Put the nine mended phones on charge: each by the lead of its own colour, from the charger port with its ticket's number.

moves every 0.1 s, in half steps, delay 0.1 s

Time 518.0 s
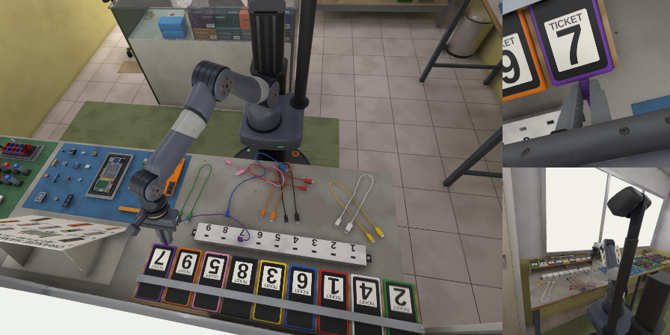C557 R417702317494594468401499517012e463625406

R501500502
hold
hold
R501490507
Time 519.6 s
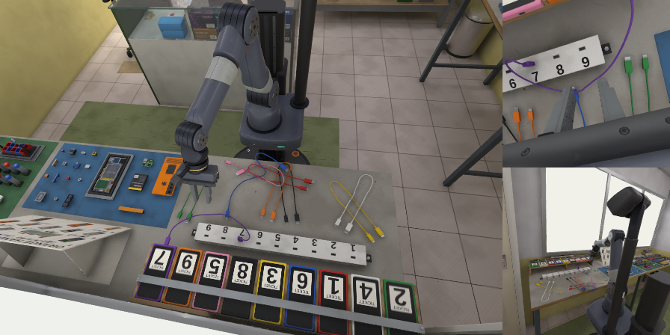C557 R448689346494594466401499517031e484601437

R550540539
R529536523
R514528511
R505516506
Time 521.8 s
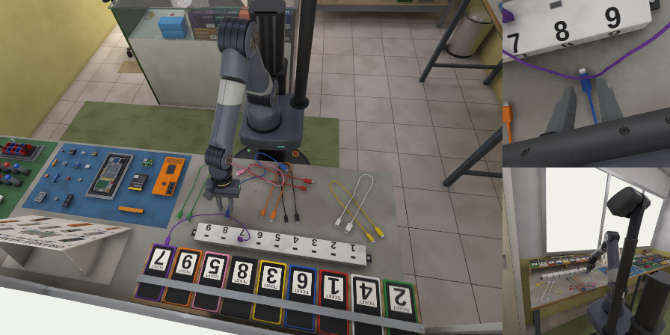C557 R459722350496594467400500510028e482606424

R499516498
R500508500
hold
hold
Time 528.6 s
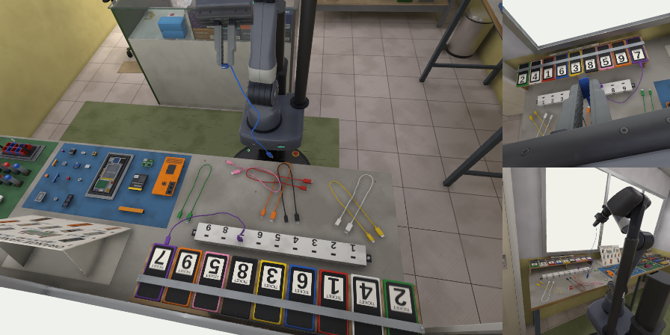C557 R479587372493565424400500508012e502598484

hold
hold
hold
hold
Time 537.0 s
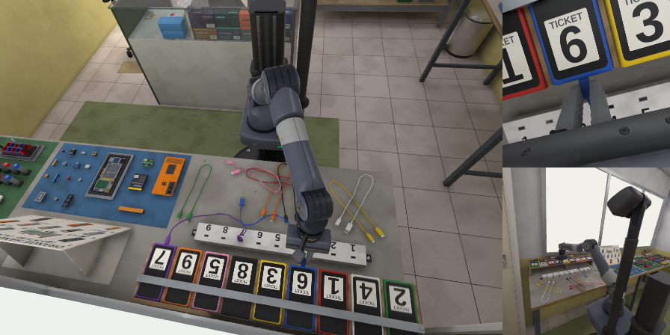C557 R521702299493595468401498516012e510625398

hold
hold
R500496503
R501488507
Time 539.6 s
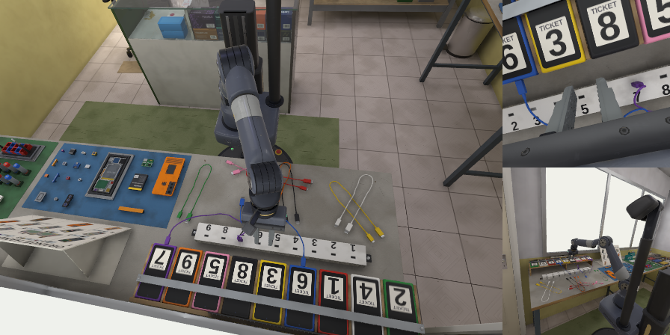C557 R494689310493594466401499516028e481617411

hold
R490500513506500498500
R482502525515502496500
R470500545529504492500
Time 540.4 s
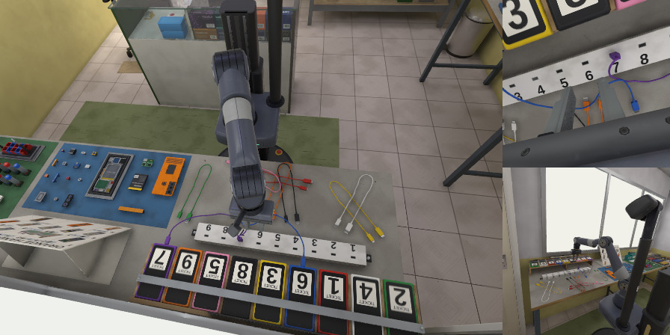C557 R485689323500600497402501520031e475618409

R436520599561506486500
R449532580549504491500
R463538562539504494500
R476536540526502497500
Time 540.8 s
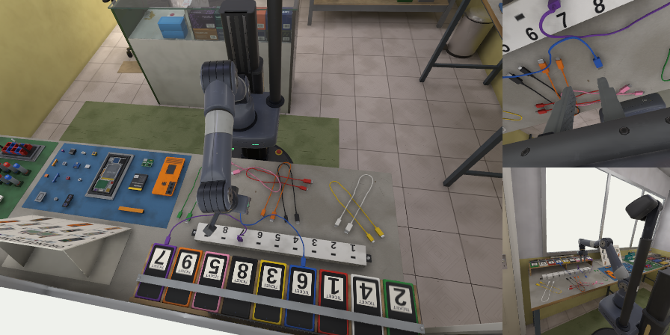C557 R472693342510592537403501524031e468622404

R488528520513500497500
R495516509
hold
hold
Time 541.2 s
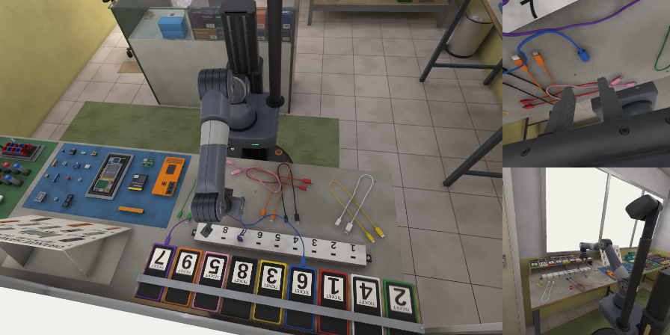C557 R469698348513586549403500525031e466625401

hold
hold
R500502500
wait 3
R502516509500498500500
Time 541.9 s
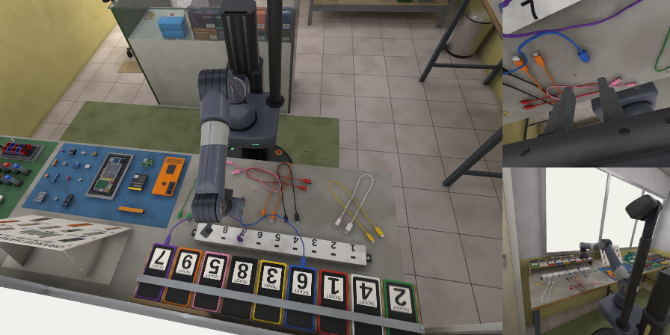C557 R469699347513587548403500525031e466625401

R504534517500496500500
R507558528500492500500
R508576535500488500500
R510584538500486500500
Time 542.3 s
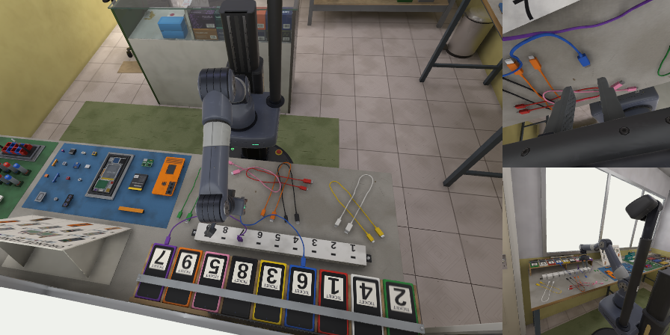C557 R470705351511586549402500522031e467625401

R509580536500488500500
R506566529498490501500
R504548520
R503530513500498500500
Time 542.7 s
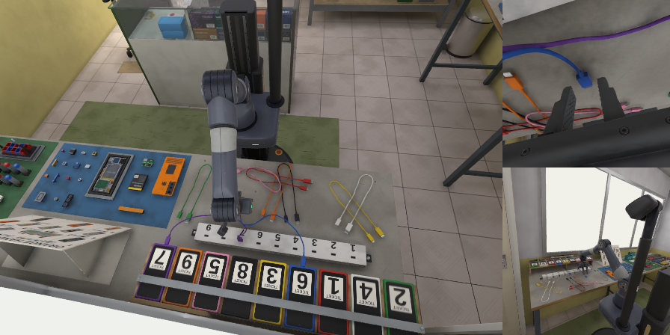C557 R472722358506586550401500513031e469626400

R502518509
R500508503
hold
hold
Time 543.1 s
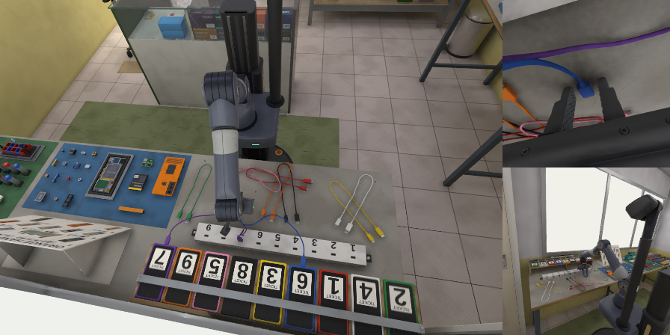C557 R473726359506586550401500512031e469627400

R500502503
R500500503500500500469
hold
hold
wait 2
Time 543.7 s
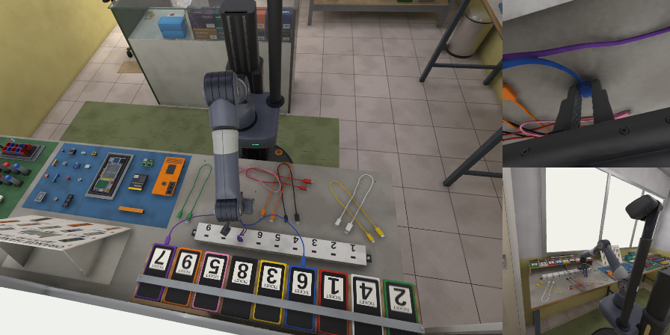C557 R473726359506586550401500512016e469627400

hold
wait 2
R498492501
R500480500
R500460500493500501500
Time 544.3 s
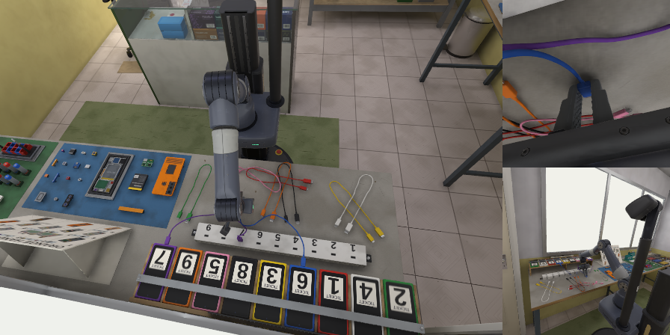C557 R473724359506586550401500512015e469627400

R502438499488500502500
R503410495480500504500
R502392490471500506500
R504376486461502506500
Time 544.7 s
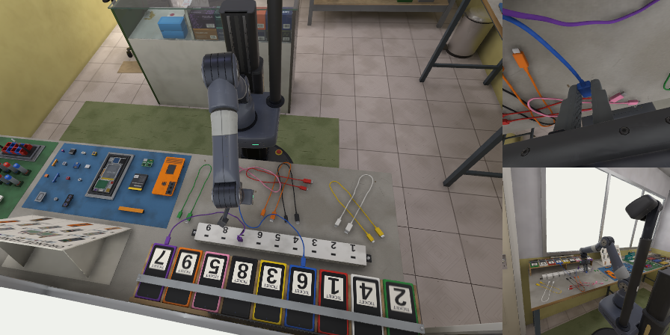C557 R473709358504592540401499512015e470618408

R506378482455502508500
R511400476452500508500
R516428469449500508500
R521464462447502507500
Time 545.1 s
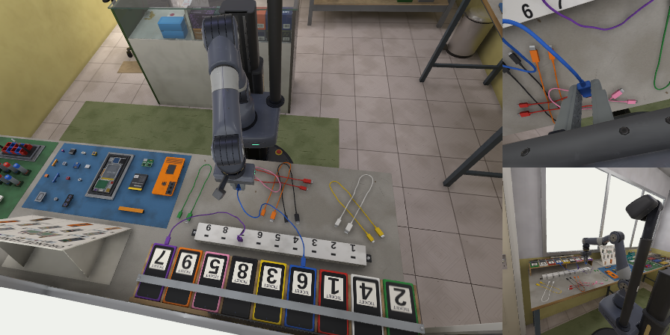C557 R475685353498600507401497513015e471605429

R526490456444502510500
R526508453444500510500
R526512450444500510500
R524512454448502509500
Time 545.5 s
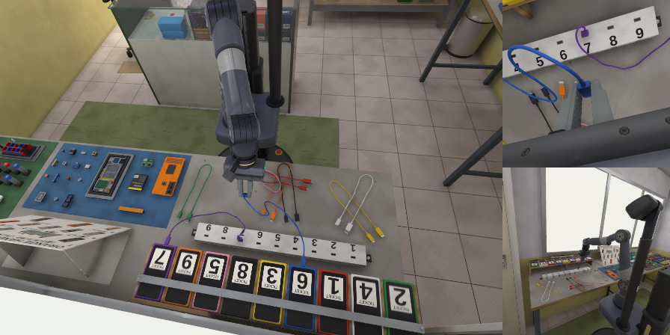C557 R481683343491594466401496515015e473600441

R524512457449502508500
R521512462455500505500
R517512468463498505500
R514512473470500504500
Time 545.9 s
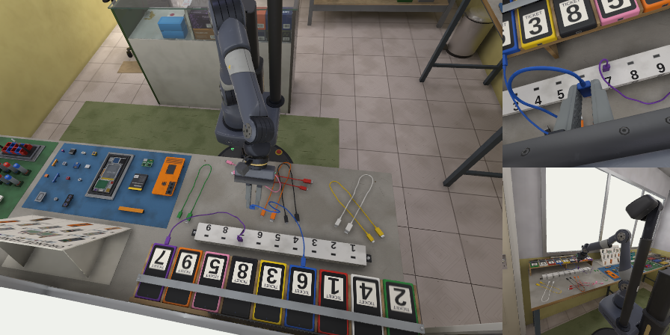C557 R486685334486575436402496517015e475599443

R512512477474500503500
R509518480477500503500
R505528481481500502500
R498538478486500501500
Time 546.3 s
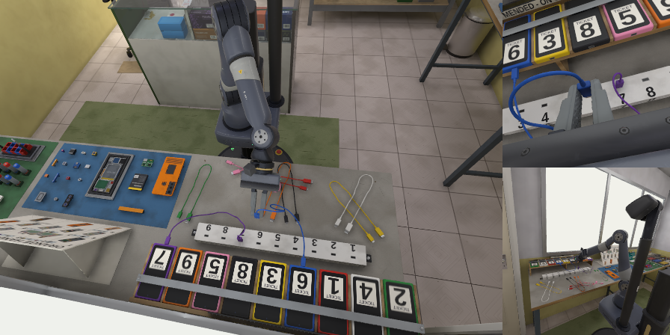C557 R489688329485562423401497517015e477601440

R495546478488500502500
R495554478490500500500
R495558475490500500500
R494558477490500500500
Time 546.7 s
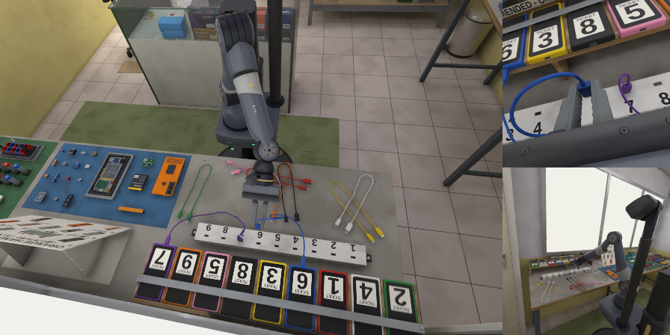C557 R489699324485556418401497517015e480605430

R495554481491500502500
R497548487493500501500
R497540490
R496526495
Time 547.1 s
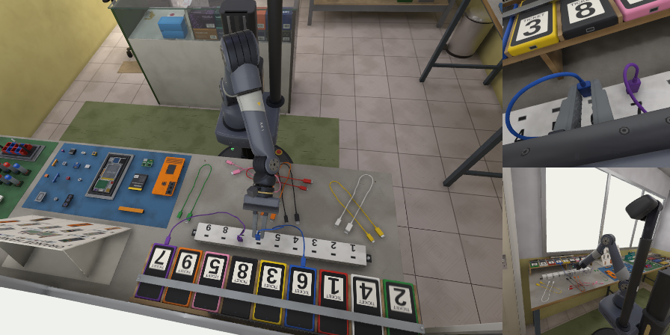C557 R488710320484551415401497517015e483612419

R499516498
R498508501
hold
hold
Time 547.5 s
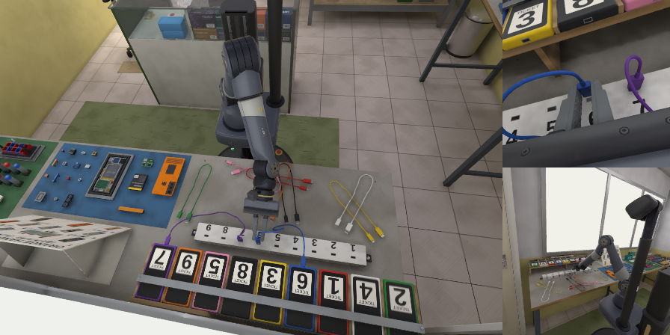C557 R488713319484551415401498517015e484614416

hold
R498502501
R500506503
R500508503
R498508501
R498510501
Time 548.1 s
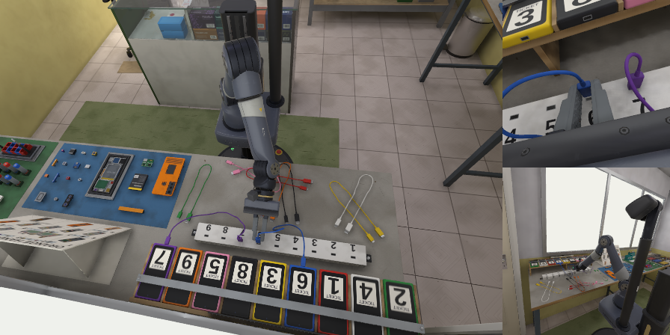C557 R488714319484551415401498517015e484614415

R498512501
R498518501
R499524498
R497528497500500500500
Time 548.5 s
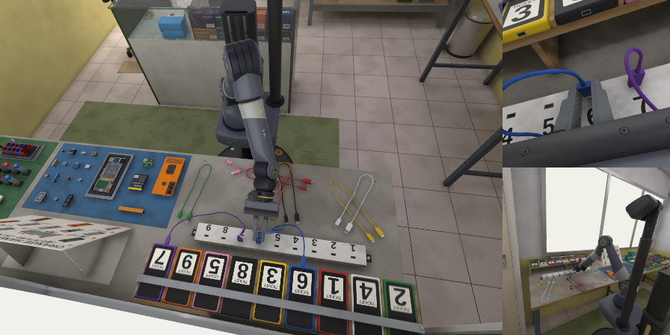C557 R488715319484550415401498517015e485615414

R497530497
hold
R497528497
hold
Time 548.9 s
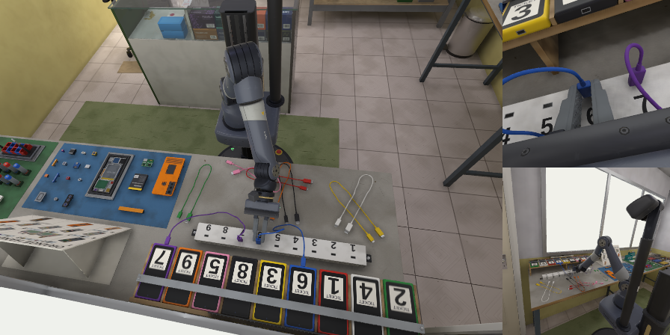C557 R488716319484548414402498517015e485617412

hold
R497526500
R497528500
hold
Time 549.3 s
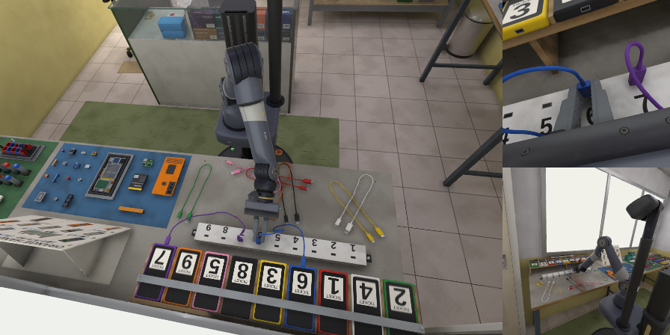C557 R488717319484548414402498517015e485617412

hold
R498514501
R498500501507500499510
R500498503504500499505
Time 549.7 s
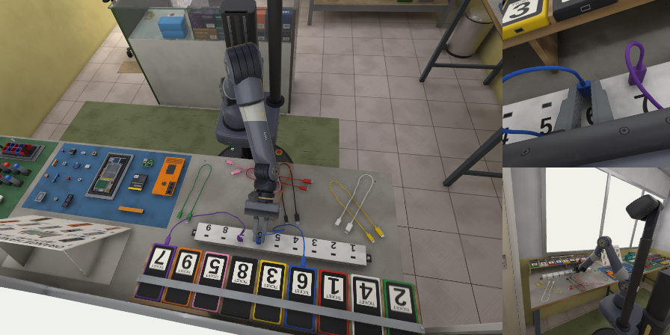C557 R488717319484549414402498517016e485617412

R498494501502500499500
R497496503
R497492503500498497500
hold
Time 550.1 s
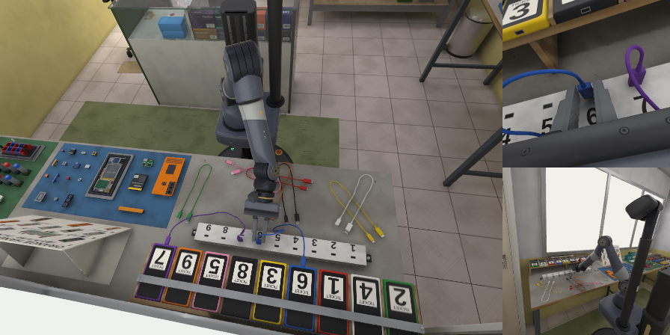C557 R488716319484550415401498517020e485616414

hold
hold
R498502501500500500480
hold
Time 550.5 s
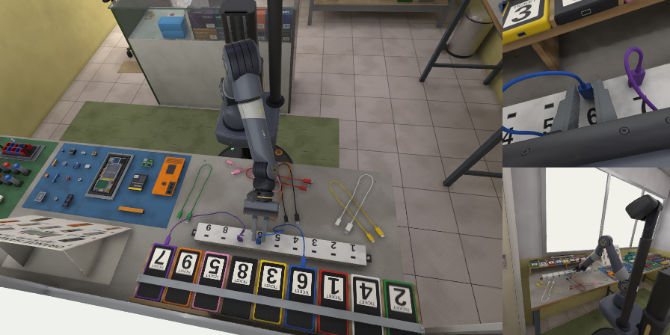C557 R488715319485551415401499516018e484615414

hold
hold
R498504501
R497510500
R497516500
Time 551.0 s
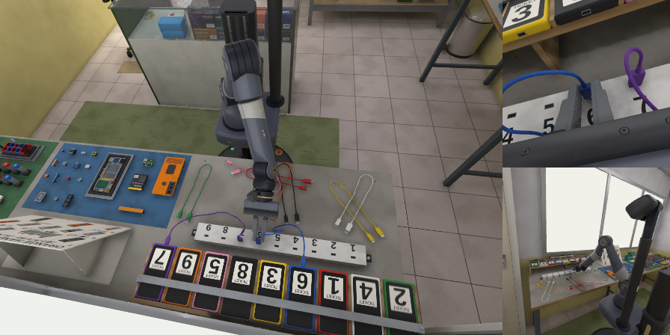C557 R488715319485550415401499516015e484615414

R497522497
R497524497
hold
hold
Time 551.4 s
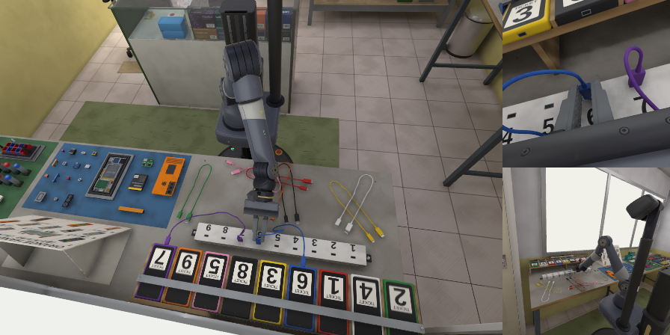C557 R488715319485549414401499516015e484616413

hold
R497526497504500499500
R497528497
hold
hold
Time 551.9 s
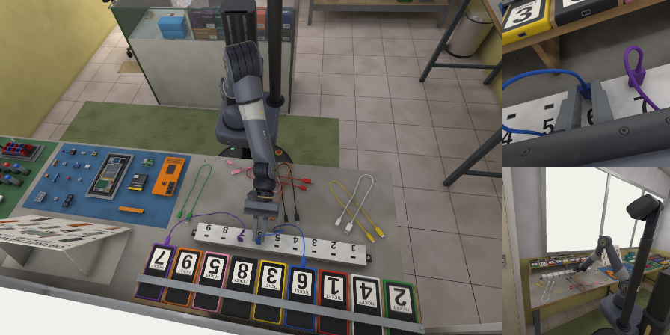C557 R488715319485548414401499517015e485616413

R497516500
R497504503
R498500504
hold
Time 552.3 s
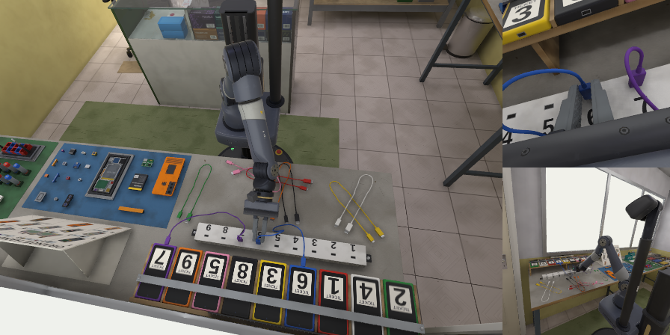C557 R488715319485550415401499516015e484616414

R498498504
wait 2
R498500504
R498502504500500500513
hold
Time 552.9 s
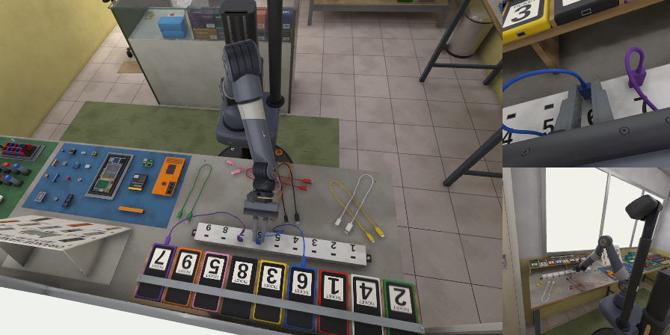C557 R488715319485550415401499516015e484615414

hold
R498500501
R498500501
R501498507502500499500
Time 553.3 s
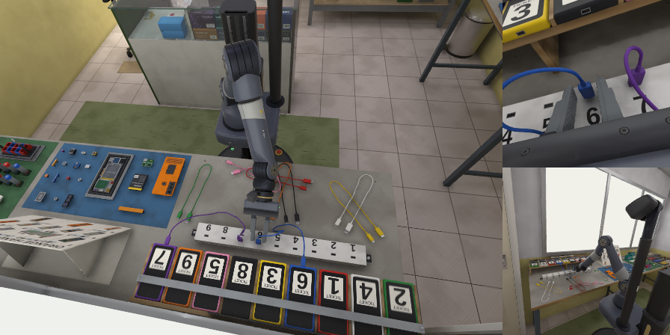C557 R488715319485551415401499516028e484615414

R501494514504500499500
R502488524509500498500
R502482534513500497500
R504478540516500497500
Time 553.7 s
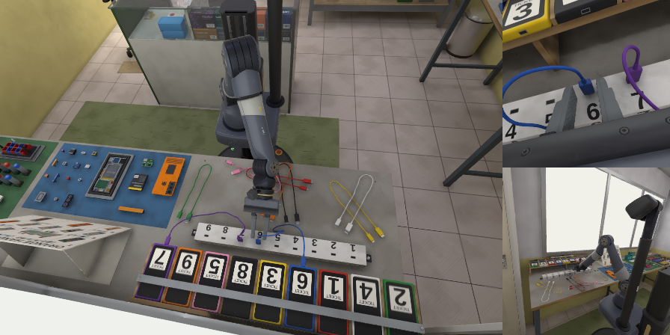C557 R488714322486554417401499516028e484613417

R507476543516500497500
R504478540516500497500
R502478534516500497500
R503478526516500497500
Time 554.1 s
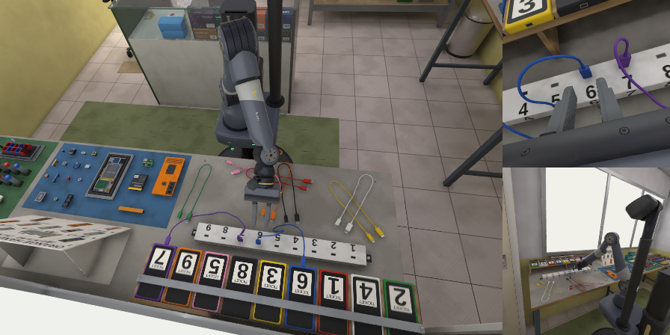C557 R490708330487563424401499516028e481607427

R502478519513500497500
R499474511513500497500
R496470508514500499500
R498466507516500497500
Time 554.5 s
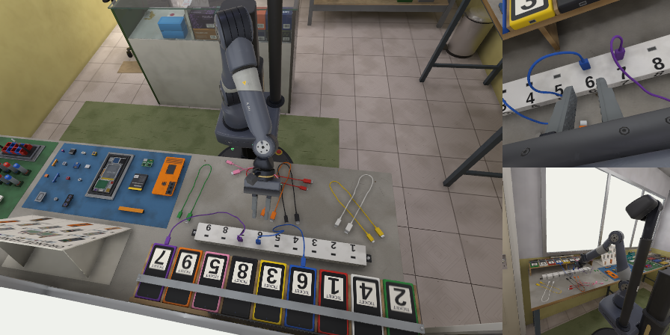C557 R490702334488571431401499516028e479603434

R500460510519500498500
R498458517522494505500
R494458528525484515500
R489470543527472530500
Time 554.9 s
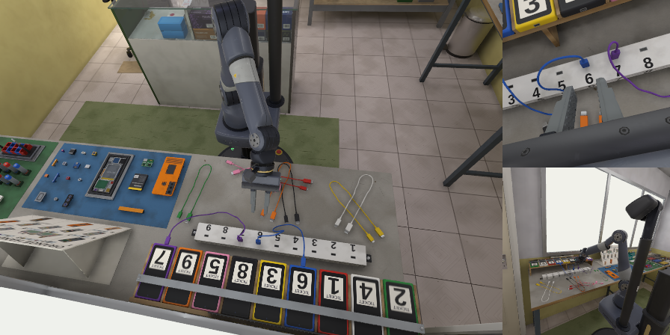C557 R490694336488580441401496515028e477601439

R484482557525460544500
R479492569530448556500
R471498575534442560500
R471502578537440561500
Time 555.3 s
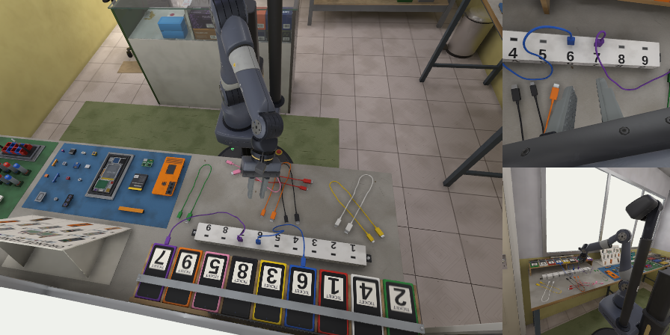C557 R487689348477586454407466483028e476599446

R471502581541438560503
R471502581544438557500
R470504584547440554500
R470504587550442552500
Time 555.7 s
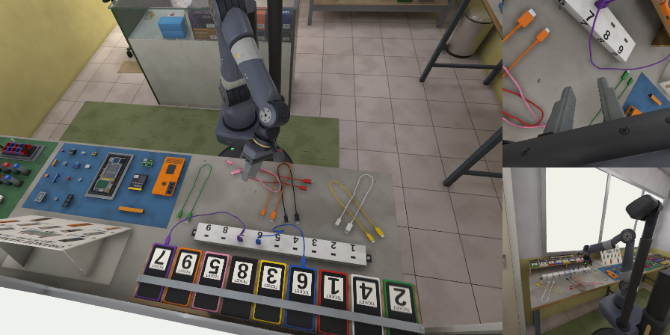C557 R481688365459584464448446434031e475597453

R469508585553444549500
R471522578551452543500
R475540567548458536500
R482564551538468528500
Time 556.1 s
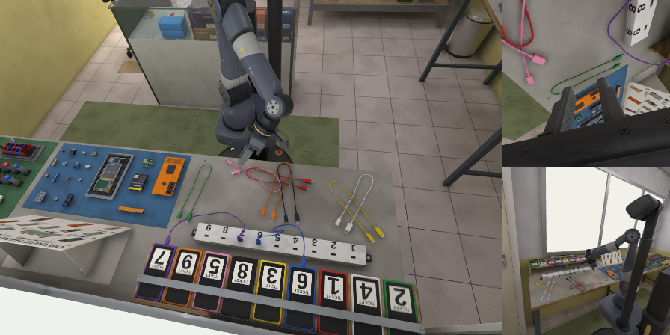C557 R475690383441577474499467405031e474597458

R486580537531476522500
R490584526524482514500
R492576519518486509500
R496556514511492507500
